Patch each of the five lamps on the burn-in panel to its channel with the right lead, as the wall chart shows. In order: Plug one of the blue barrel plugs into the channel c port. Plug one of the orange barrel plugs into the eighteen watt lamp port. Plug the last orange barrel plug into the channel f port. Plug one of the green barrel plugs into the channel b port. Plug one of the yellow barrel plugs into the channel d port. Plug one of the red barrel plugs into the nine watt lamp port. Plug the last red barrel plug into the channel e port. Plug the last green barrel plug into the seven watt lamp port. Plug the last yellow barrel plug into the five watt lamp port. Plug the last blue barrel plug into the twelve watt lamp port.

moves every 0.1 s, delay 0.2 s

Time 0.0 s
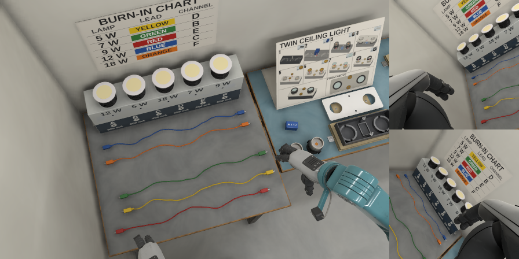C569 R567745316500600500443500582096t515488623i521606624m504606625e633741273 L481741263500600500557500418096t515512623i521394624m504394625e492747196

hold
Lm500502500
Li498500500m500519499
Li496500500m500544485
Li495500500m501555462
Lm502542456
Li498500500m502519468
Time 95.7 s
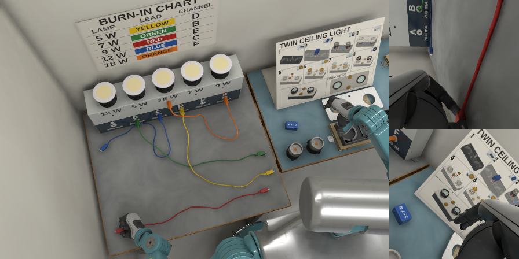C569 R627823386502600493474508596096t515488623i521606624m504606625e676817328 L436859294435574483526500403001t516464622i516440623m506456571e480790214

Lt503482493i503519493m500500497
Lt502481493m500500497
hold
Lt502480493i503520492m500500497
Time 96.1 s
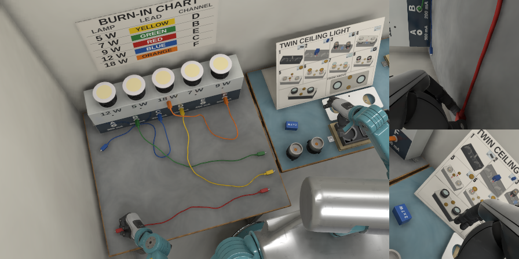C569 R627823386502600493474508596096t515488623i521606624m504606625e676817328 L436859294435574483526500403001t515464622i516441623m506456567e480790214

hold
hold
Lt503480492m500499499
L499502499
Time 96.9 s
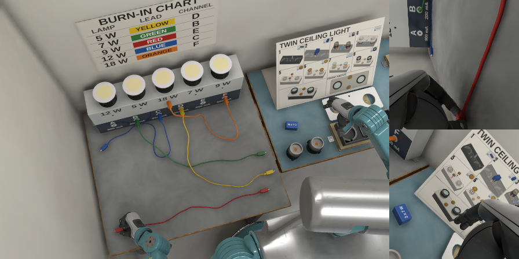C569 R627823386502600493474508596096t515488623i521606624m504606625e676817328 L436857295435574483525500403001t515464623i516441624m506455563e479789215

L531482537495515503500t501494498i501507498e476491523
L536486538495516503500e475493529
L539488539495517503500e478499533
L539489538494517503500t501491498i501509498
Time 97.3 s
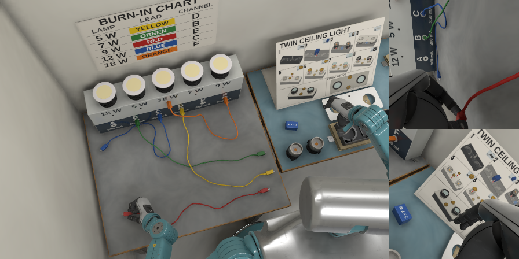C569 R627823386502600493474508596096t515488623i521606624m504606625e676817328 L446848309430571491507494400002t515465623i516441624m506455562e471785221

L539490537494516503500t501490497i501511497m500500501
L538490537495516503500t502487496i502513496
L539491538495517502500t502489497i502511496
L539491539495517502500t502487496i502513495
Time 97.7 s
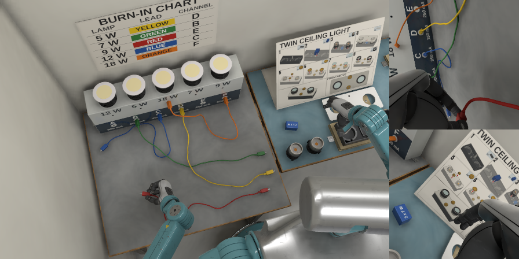C569 R627823386502600493474508596096t515488623i521606624m504606625e676817328 L463844325426567503484485402002t515465623i516441625m506455562e464787236

L539490539495517502500t502485495i503515494
L539490539495517503500t502482493i503517493
L539490539495517503500t503479492i504519492
L539490539495516502500t503477490i503521490
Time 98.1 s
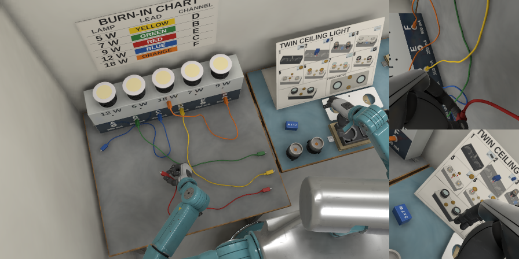C569 R627823386502600493474508596096t515488623i521606624m504606625e676817328 L480839342425564516461477411001t515465624i516442625m506455563e467801250

L539490538495516502500t503478491i502522490
L539491538495517503500t504478491i499523489
L538491538495517503500t508479492
L538490538495517502500
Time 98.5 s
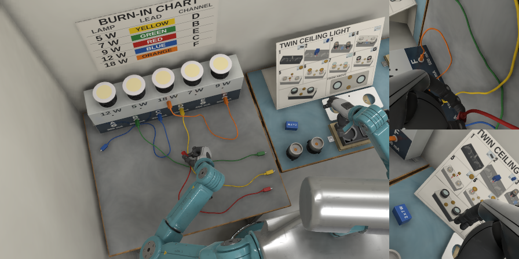C569 R627823386502600493474508596096t515488623i521606624m504606625e676817328 L497835359428563529442468425000t512462622i523443625m506455563e475810270

L538490538494517502500
L538490538494516503500t507476490i504522491
L538490538495516503500
L537490538495517502500
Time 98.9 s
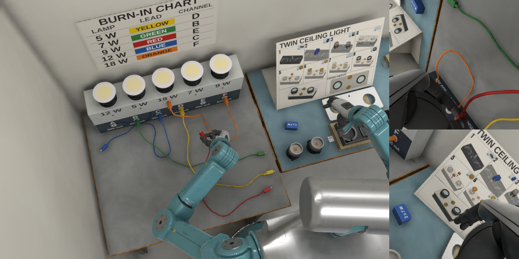C569 R627823386502600493474508596096t515488623i521606624m504606625e676817328 L514831375434563541428459444001t516465624i516442624m506455563e483811290

L534490540495517502500
L529491542495516502500t502477490i504523489
L519493540496513502500
L508496536498509501500
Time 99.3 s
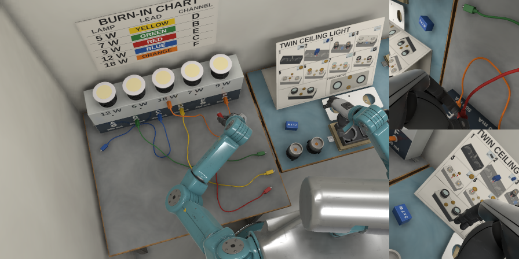C569 R627823386502600493474508596096t515488623i521606624m504606625e676817328 L530827392442563551419452466001t518464624i517441625m506455563e493806309

L500498529499505500500
L496499521
L496500511
Lt500484494i503516494
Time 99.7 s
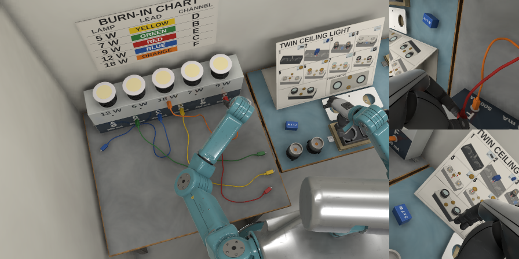C569 R627823386502600493474508596096t515488623i521606624m504606625e676817328 L533825407447564555416450478001t518464624i516442625m506455563e501799320

Lt499491497i502509497m500500499
L500500500
hold
hold
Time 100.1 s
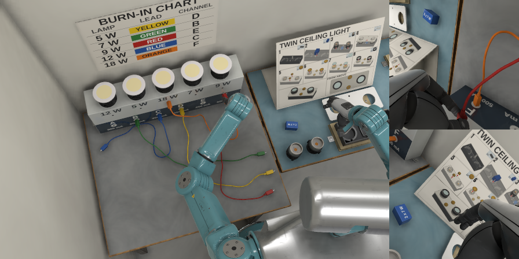C569 R627823386502600493474508596096t515488623i521606624m504606625e676817328 L532826408447564555416450478001t517465624i516441625m506455562e502798321

L498498504498504499500
L497497507496508499500
L497498508497506499500
L498500506
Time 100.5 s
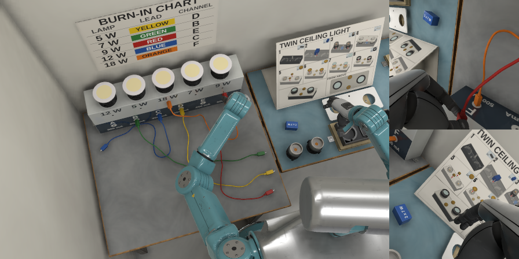C569 R627823386502600493474508596096t515488623i521606624m504606625e676817328 L532825410450566556415450482002t516465624i516441625m506455562e502797322

L499500505
L499500505
L498500505
L498500505
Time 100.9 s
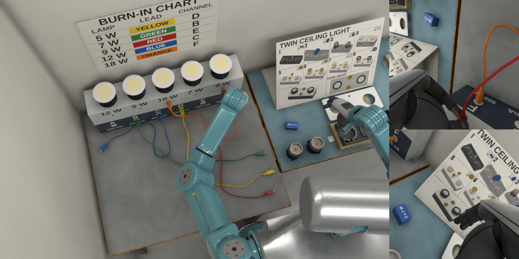C569 R627823386502600493474508596096t515488623i521606624m504606625e676817328 L532825412452567556414451486002t516465624i516441625m506455562e502794324

Lt499489497i501512496m500500501
Lt499487496i502514495
Lt499484494i503517493
Lt499481493i503519492
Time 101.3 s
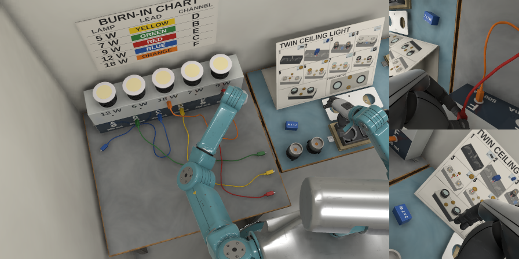C569 R627823386502600493474508596096t515488623i521606624m504606625e676817328 L531825413452567556414451486001t517465624i516441625m506455562e503794324

Lt499479492i503521491
Lt500477490i504523489
hold
hold
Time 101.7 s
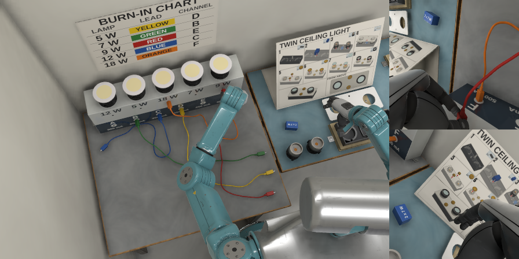C569 R627823386502600493474508596096t515488623i521606624m504606625e676817328 L531825413452567556414451486001t517464624i516442625m506455563e503794324

L497500503
L496499505
L495499506
L494499507t499478491
L493500507
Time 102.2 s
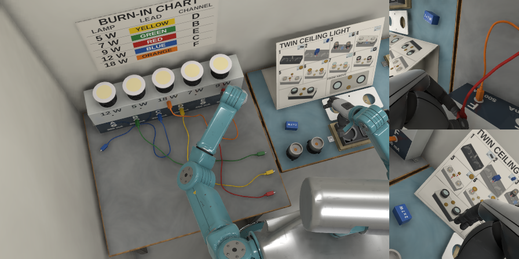C569 R627823386502600493474507596096t515488623i521606624m504606625e676817328 L531825414452567556414451486000t517463623i516441625m506455563e503793325

L493500507
L494501507
L497500506
L497500506
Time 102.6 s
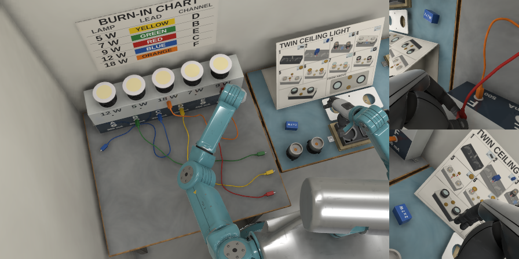C569 R627823386502600493474507596096t515488623i521606624m504606625e676817328 L530825415453568556414451487000t516463623i516441625m506455563e503793325

L497502506
L498502504
L499501502
L499500501
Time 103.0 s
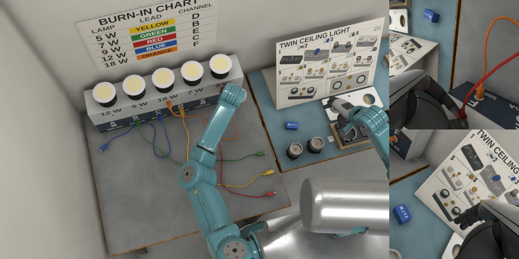C569 R627823386502600493474507596096t515488623i521606624m504606625e676817328 L531825415452568556414451486000t517464623i516441624m506455563e504792325

Lt498478491i505524489
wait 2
L499500503t498485495i503516494
Lt500497499i501504499
Lt500501500i500499500
L499499501t500501500i500499500
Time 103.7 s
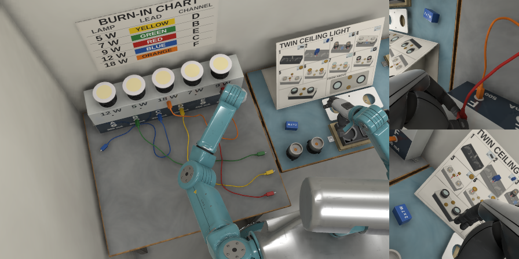C569 R627823386502600493474508596096t515488623i521606624m504606625e676817328 L531825415452567556414451486001t517464624i516441625m506455563e504793325

L505492494t499502500i499498500
L511484484499498498500i500498500
L513481480497494493500t499508500i499493500m500500502
L511483481496489488500t499509500m500500504
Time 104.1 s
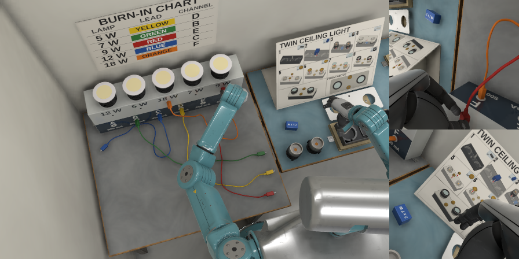C569 R627823386502600493474508596096t515488623i521606624m504606625e676817328 L532822414452567556414451486004t517466624i516439625m506455563e503793325

L509487481495487486500i500494500m500501504
L508490479495487486500m500501507
L507495477495488486500m500500504
L507500477495488486500m500500506e492510489
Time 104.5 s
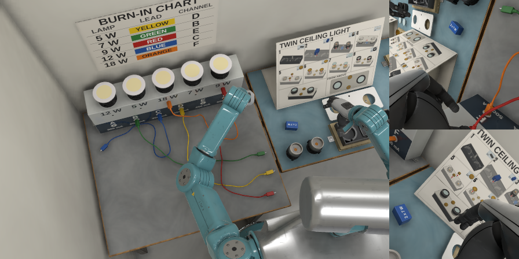C569 R627823386502600493474508596096t515488623i521606624m504606625e676817328 L537816404457578545410465475016t516475624i515431625m506456567e502794324

L507505477495487485500m500501503e489510487
L506508478495487485500m500500503
L506510478495487486500
L506511478495488486500
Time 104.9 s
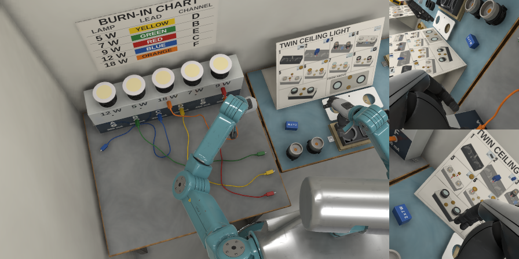C569 R627823386502600493474508596096t515488623i521606624m504606625e676817328 L540817394468589532410482460017t516476624i516430625m506457573e499799319

L505511479495488486500
L504511479495488486500
L505511478495487486500
L506512478495487485500
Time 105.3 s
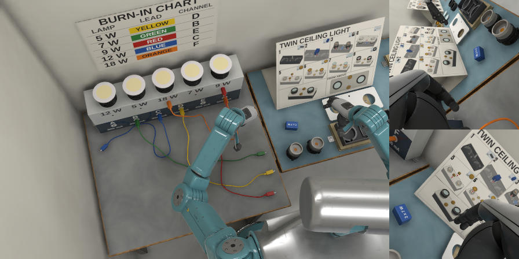C569 R627823386502600493474508596096t515488623i521606624m504606625e676817328 L543822384482596520417496444017t516476624i516430625m507456574e498807311

L505512478495487486500
L504512478495488486500
L505511478495488486500
L505512478495488486500
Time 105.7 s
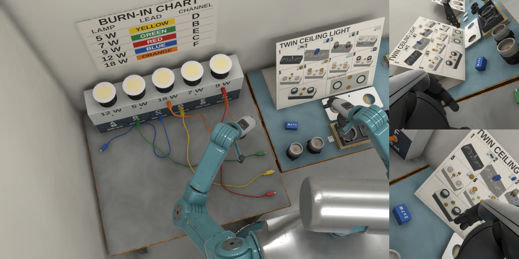C569 R627823386502600493474508596096t515488623i521606624m504606625e676817328 L545827374500599511430508429017t516476624i516430625m507456574e498815301

L505512478495487486500
L505512477495487486500
L505512477495488486500
L505513477495488486500
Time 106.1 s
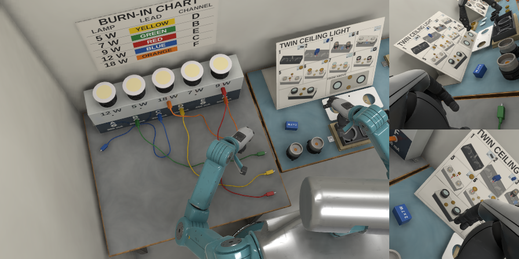C569 R627823386502600493474508596096t515488623i521606624m504606625e676817328 L548832364520598505447515417017t516476624i516430625m507456574e499823287

L505513477495487486500
L506513477495487486500
L506512477496488486500e519507458
L505512477496488486500
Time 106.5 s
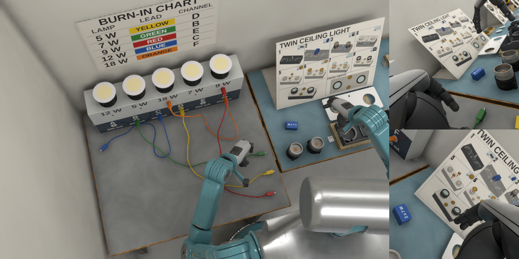C569 R627823386502600493474508596096t515488623i521606624m504606625e676817328 L551837354539592504467518407017t516476624i516430625m507456574e503828271

L505513477495487486500
L505514477495487485500
L506513477495488485500
L506512476495488486500
